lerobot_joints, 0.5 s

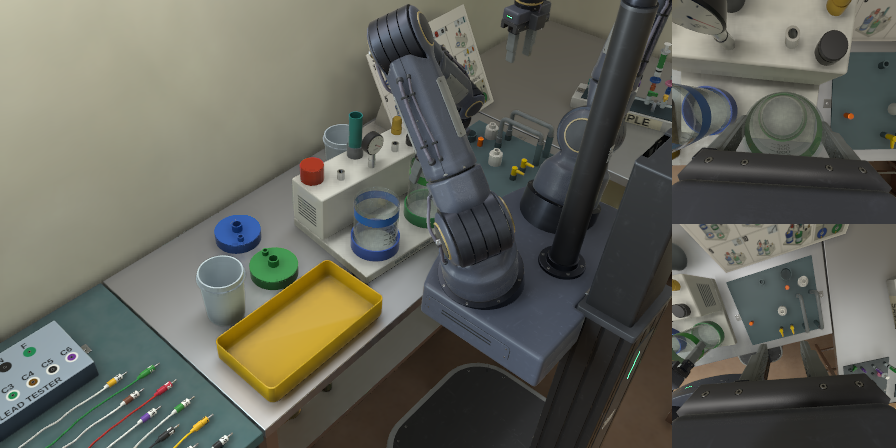R joints -3 0 -21 102 -20 73 -3, 350 -384 324, 0 0 -100, -17 -98 0, 46. L joints -30 47 25 115 -65 47 97, 346 -68 158, 27 -2 -96, -9 -100 0, 100. Torso joints 580. Base. Camera -383 999 1121, 52 -54 -66, -72 -70 0
{"right_j1.pos": -3.1, "right_j2.pos": -0.2, "right_j3.pos": -21.1, "right_j4.pos": 102.4, "right_j5.pos": -19.9, "right_j6.pos": 72.6, "right_j7.pos": -2.8, "right_grip.pos": 42, "left_j1.pos": -29.7, "left_j2.pos": 46.5, "left_j3.pos": 24.8, "left_j4.pos": 115.2, "left_j5.pos": -65.4, "left_j6.pos": 47.2, "left_j7.pos": 96.8, "left_grip.pos": 90, "t1.pos": 580.2, "forward.pos": 0.0, "left.pos": 0.0, "turn_left.pos": 0.0}

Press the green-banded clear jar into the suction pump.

{"right_j1.pos": -3.1, "right_j2.pos": -0.2, "right_j3.pos": -21.1, "right_j4.pos": 102.4, "right_j5.pos": -19.9, "right_j6.pos": 72.6, "right_j7.pos": -2.8, "right_grip.pos": 42, "left_j1.pos": -30.7, "left_j2.pos": 49.6, "left_j3.pos": 22.0, "left_j4.pos": 115.7, "left_j5.pos": -69.4, "left_j6.pos": 44.3, "left_j7.pos": 100.6, "left_grip.pos": 81, "t1.pos": 580.3, "forward.pos": -0.1, "left.pos": 0.0, "turn_left.pos": 0.0}
